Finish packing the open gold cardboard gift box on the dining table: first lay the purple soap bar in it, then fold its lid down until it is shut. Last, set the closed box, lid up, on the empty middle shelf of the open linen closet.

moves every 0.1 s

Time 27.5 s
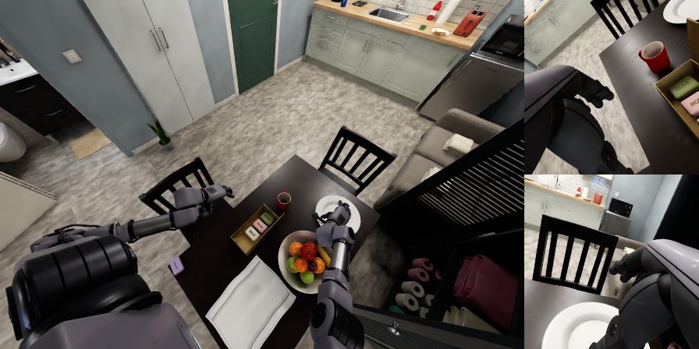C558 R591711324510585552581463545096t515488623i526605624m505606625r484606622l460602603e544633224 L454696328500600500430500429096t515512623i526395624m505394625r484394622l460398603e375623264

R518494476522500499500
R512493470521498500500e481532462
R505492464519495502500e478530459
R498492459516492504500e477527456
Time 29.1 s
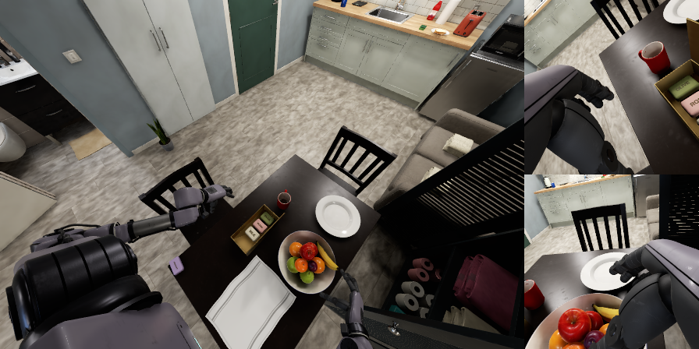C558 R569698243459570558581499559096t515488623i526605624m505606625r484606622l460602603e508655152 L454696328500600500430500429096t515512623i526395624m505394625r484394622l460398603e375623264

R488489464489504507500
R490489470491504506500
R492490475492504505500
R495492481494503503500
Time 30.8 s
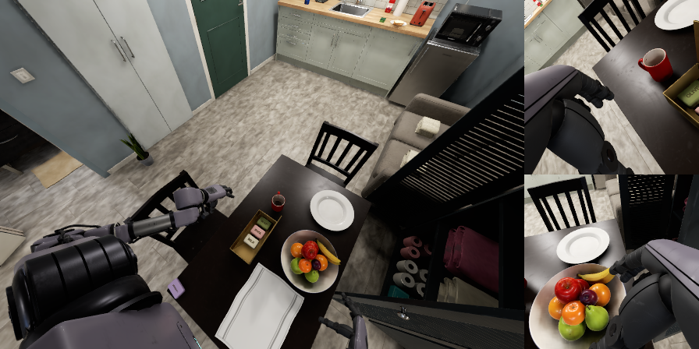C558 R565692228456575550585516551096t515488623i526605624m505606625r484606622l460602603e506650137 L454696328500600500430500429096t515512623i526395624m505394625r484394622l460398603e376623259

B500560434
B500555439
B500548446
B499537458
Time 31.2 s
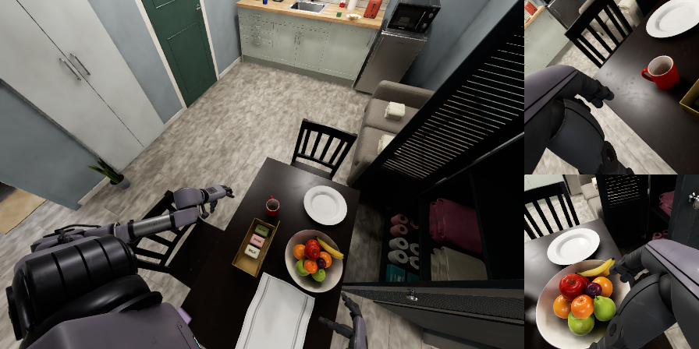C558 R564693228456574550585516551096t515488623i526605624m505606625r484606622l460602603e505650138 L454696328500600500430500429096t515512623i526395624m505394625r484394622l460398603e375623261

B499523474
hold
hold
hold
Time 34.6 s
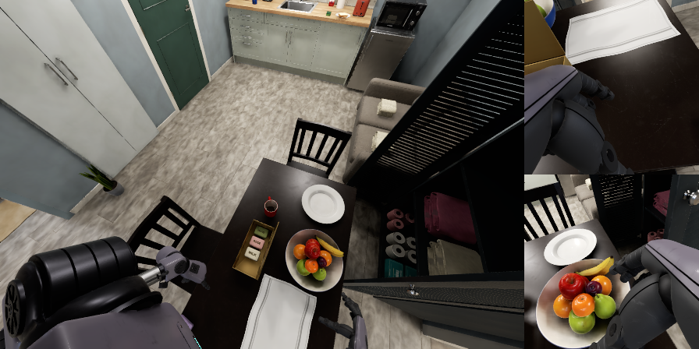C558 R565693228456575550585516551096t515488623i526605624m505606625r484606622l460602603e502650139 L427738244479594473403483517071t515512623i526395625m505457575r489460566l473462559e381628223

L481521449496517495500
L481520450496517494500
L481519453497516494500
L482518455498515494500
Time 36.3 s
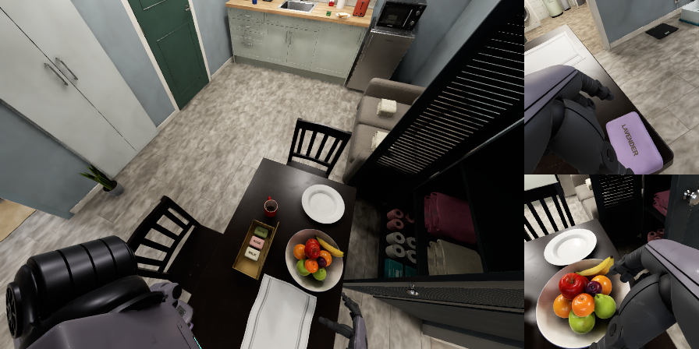C558 R565693228456575550585516551096t515488623i526605624m505606625r484606622l460602603e502650139 L413757208484595473415500552071t515512623i526395625m505457575r489460566l473462559e393635213

L498524495500499500500
L499522497
L498515498
L499509499
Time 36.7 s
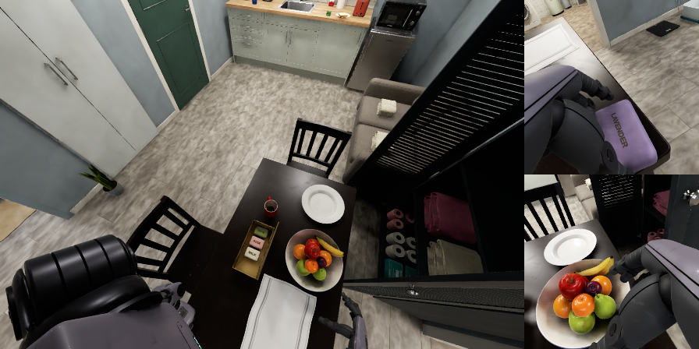C558 R565693228456575550585516551096t515488623i526605624m505606625r484606622l460602603e502651139 L413765206484595473414500551071t515512623i526395625m505457575r489460566l473462559e400641218

L499505499
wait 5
Lt500497501i500503501
Lt500495501i499505501
hold
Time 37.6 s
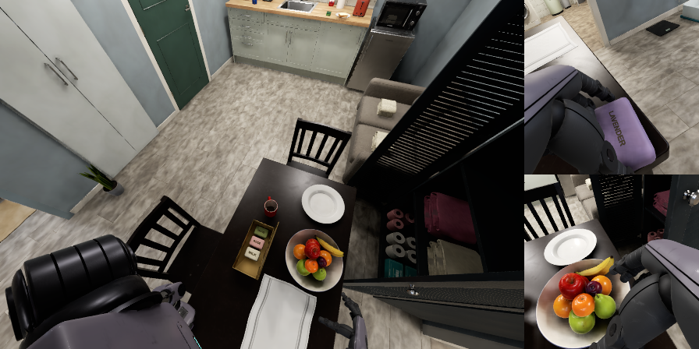C558 R565693228456575550585516551096t515488623i526605624m505606625r484606622l460602603e502650139 L413766206484595473414500551065t515508624i525399626m505457575r489460566l473462559e401642219

Lt500496500i500505500
Lt500494500i500505500
Lt500494500i500505500
Lt500494500i500505500
Lt500494500i500505500
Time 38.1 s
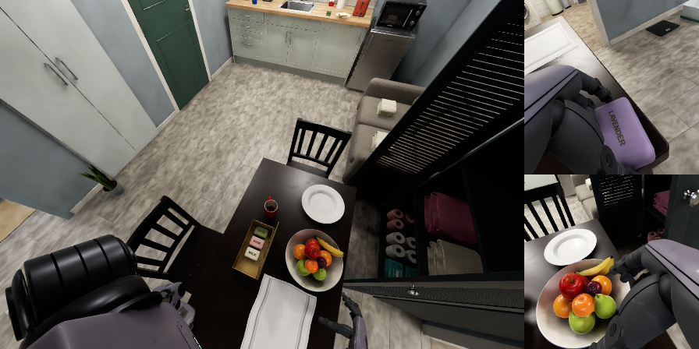C558 R565693228456575550585516551096t515488623i526605624m505606625r484606622l460602603e502650139 L412766206484595473414500551054t515501624i525406626m505457575r489460566l473462559e401642219

Lt500493500i500505500
Lt500495501
Lt500489501i499510501m500500497r500500498l500500498
Lt501483501i499517501r500500497
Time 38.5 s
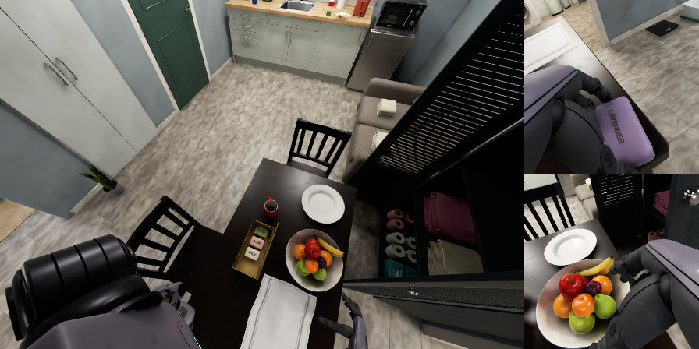C558 R565693228456575550585516551096t515488623i526605624m505606625r484606622l460602603e502650139 L412766206484595473414500551051t515498624i525408626m505457573r489460565l473462558e401642219

L500499500t501481500i499519500m500500497r500500497l500500497
Lm500500497r500500497
L500496500m500500497r500500497l500500498
L501489501t503481500m500500497r500500497l500500498
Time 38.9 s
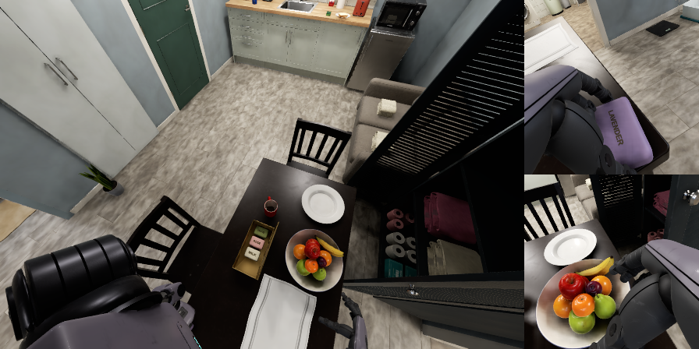C558 R565693228456575550585516551096t515488623i526605624m505606625r484606622l460602603e502650139 L413765206484595473414500552050t513498624i525409626m505456569r489460561l473462556e400642218

L501482502m500500497r500500497l500500498
L502476502
L505472504t504481500m500500497r500499497l500499498
L507470505
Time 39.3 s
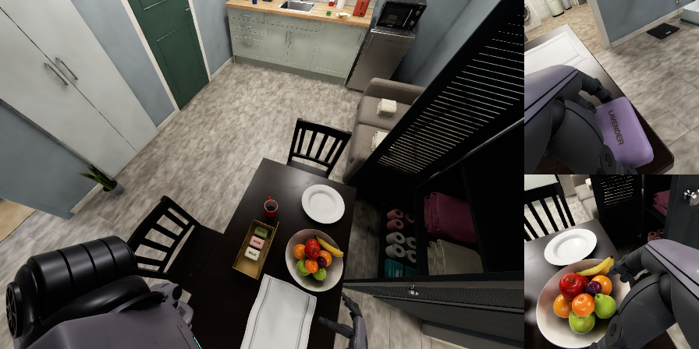C558 R565693228456575550585516551096t515488623i526605624m505606625r484606622l460602603e502650139 L414754208484595473414500552050t514498625i525409626m505456566r488459558l473462553e393634212

L507475506m500500497l500499498
L506482505m500499498r500499499l500499498
L504490503
L502495501
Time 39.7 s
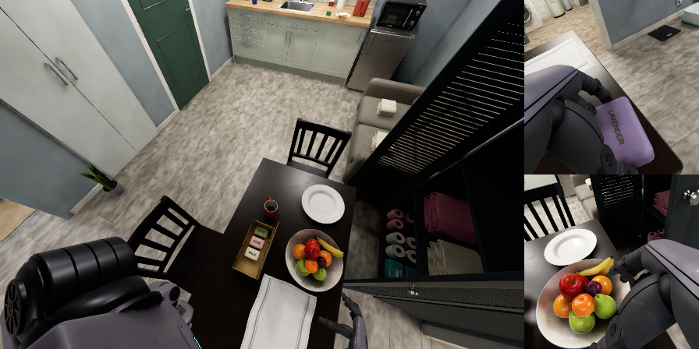C558 R565693228456575550585516551096t515488623i526605624m505606625r484606622l460602603e502650139 L416747209484595473414500551051t515498625i525409626m505456563r488458556l472460551e389629209

Lt502481500m500499499r500499499l500499499
hold
hold
hold
L507500507500499500500
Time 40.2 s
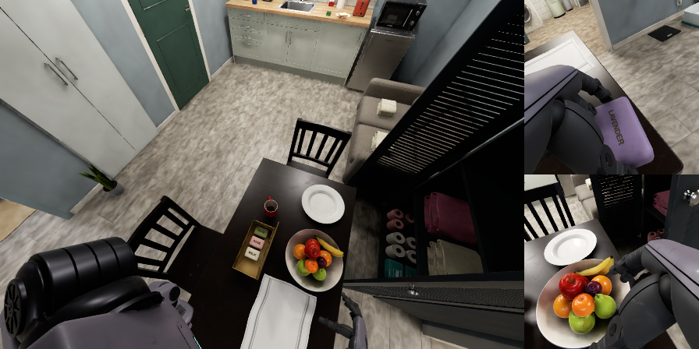C558 R565693228456575550585516551096t515488623i526605624m505606625r484606622l460602603e502650139 L416747209484595473414500551051t515498625i525409626m505455562r488457555l472460550e389629209

L515500514
L527498525500498499500
L536497532499497499500
L540496537499497499500
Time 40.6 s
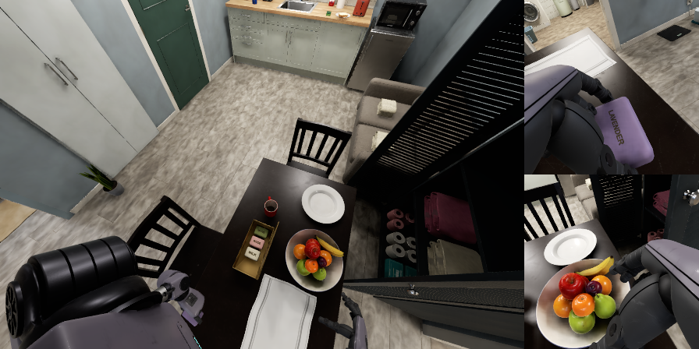C558 R565693228456575550585516551096t515488623i526605624m505606625r484606622l460602603e502650139 L429746221486595472412501548051t515498625i525409626m505455562r488457555l472460550e392633212

L542494539499497499500
L543493539500497499500
L543494538500497500500
L544493539500496500500
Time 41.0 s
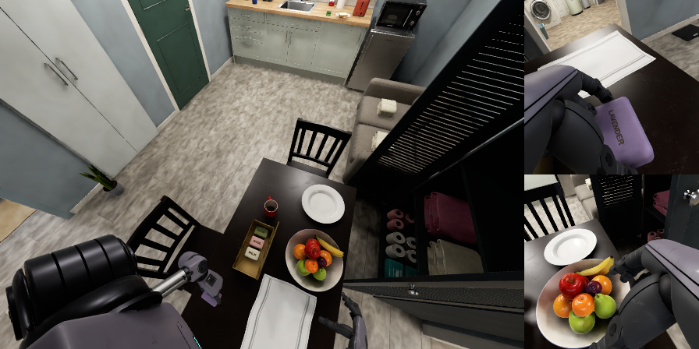C558 R565693228456575550585516551096t515488623i526605624m505606625r484606622l460602603e502650139 L448744238488595471410502544051t515498625i525409626m505455562r488457555l472460550e399641218

L543491539500496500500
L542490538501497500500
L543491538501497500500
L540495535
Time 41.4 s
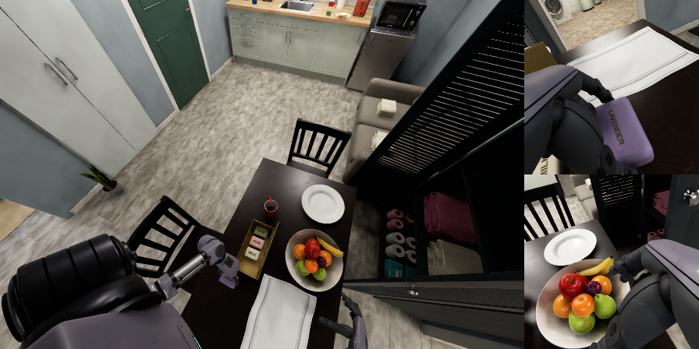C558 R565693228456575550585516551096t515488623i526605624m505606625r484606622l460602603e502650139 L466740254489595471408502540051t514498625i525409626m505455562r488457555l472460550e409649226

L537500533500498501500
L534504530500498501500
L529506527501498501500
L521506520t504481500
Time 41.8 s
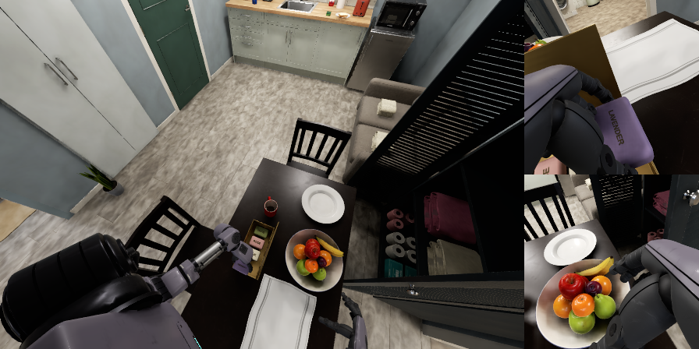C558 R565693228456575550585516551096t515488623i526605624m505606625r484606622l460602603e502650139 L480742267489595471407500537051t515498625i525409626m505455562r488457555l472460550e422655236

L512504512
L506502505
L502500502
L500500500500499500500
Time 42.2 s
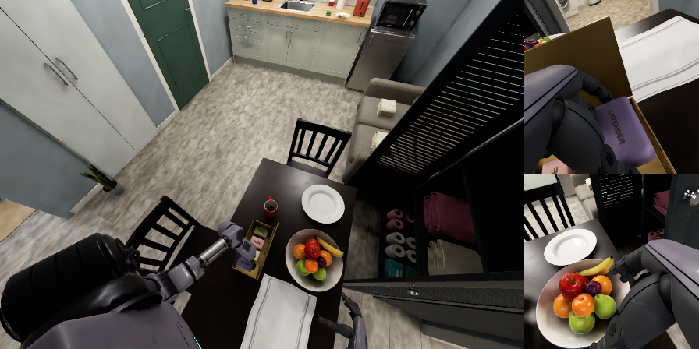C558 R565693228456575550585516551096t515488623i526605624m505606625r484606622l460602603e502650139 L482743269489595471407500537051t516498625i525409626m505455562r488457555l472460550e426656239

hold
hold
L500503499
L501508499
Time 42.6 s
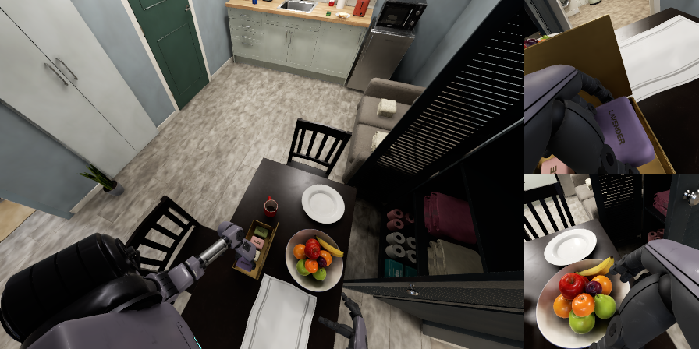C558 R565693228456575550585516551096t515488623i526605624m505606625r484606622l460602603e502650139 L482744269489595471407500537051t516498625i525409626m505455562r488457555l472460550e426656239

L503515498501500500500
L504521498t501481500
L503524499
L501526500
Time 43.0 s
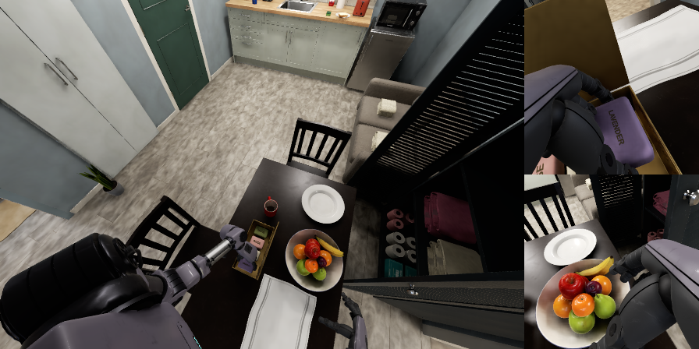C558 R565693228456575550585516551096t515488623i526605624m505606625r484606622l460602603e502650139 L483753268489595472407500537051t515498625i525409626m505455562r488457555l472460550e431657242

L500524501
L500522500
L500518500
L500516500
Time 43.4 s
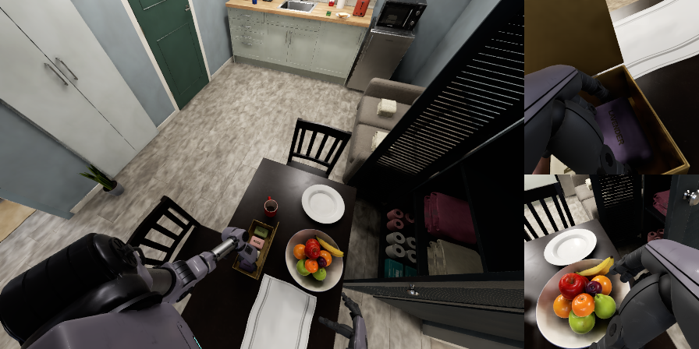C558 R565693228456575550585516551096t515488623i526605624m505606625r484606622l460602603e502650139 L483762268489595472407500537051t515498625i525409626m505455562r488457555l472460550e437658248

L500511501
L500506501
hold
hold
hold
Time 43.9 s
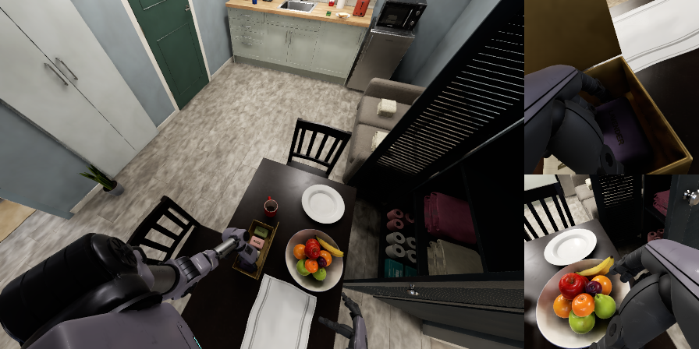C558 R565693228456575550585516551096t515488623i526605624m505606625r484606622l460602603e502650139 L483765268489595472407500537052t515498624i525408626m505455562r488457555l472460550e440658250

Lt502491500i499509500
Lt501500500i500501500
Lt500501500i500499500
hold
Lt499500500i500499500
Lt500501500i500499500
Lt500503500i500496500
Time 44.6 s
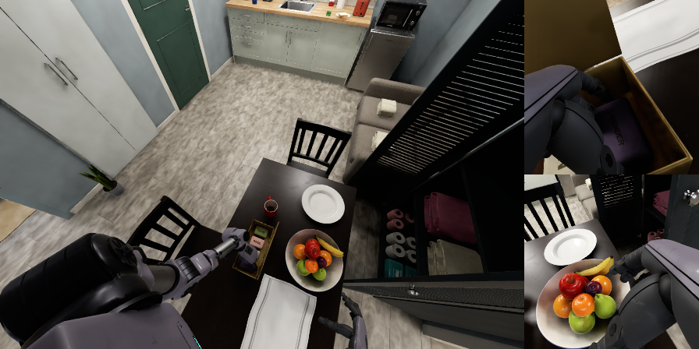C558 R565693228456575550585516551096t515488623i526605624m505606625r484606622l460602603e502650139 L483765268489595472407500537056t514501624i525405626m505455562r488457555l472460550e440658250

Lt500503500i500497500
Lt500503500m500501504r500501503l500501503
Lm500501506r500502506l500501504
Lt501501500m500500506r500502508l500501505
Lm500500506l500501504
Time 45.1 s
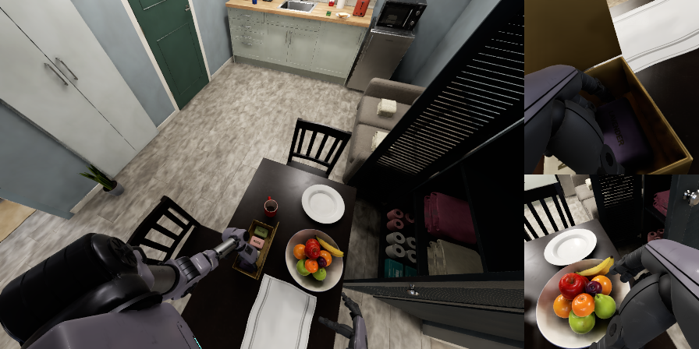C558 R565693228456575550585516551096t515488623i526605624m505606625r484606622l460602603e502650139 L483765268489595472407500537059t514504624i525403626m505456568r489459561l472461554e440658250

L500498500m500501504l500501503
L500493500l500501502
L500484500r500500501
L500473500m500500501l500501501
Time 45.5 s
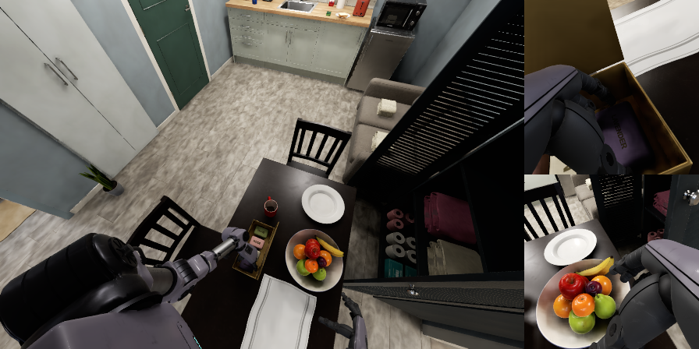C558 R565693228456575550585516551096t515488623i526605624m505606625r484606622l460602603e502651139 L483761268489595472407500537059t515504624i525403626m505456572r489460564l473462557e437658247

L500464501r500500501l500501501
L499457503499501500500m500500502r500500501l500500502
L499452505498501500500r500500501
L500449507498501501500l500500501
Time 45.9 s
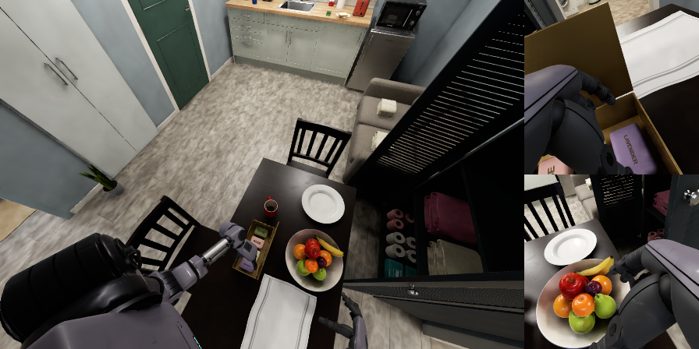C558 R565693228456575550585516551096t515488623i526605624m505606625r484606622l460602603e502650139 L483744269489595472407500537059t515504624i525403626m505457574r489460565l473462559e428657240

L501449506498501501500r500500501
L504451505
L509454506498500500500
L516460505497500501500
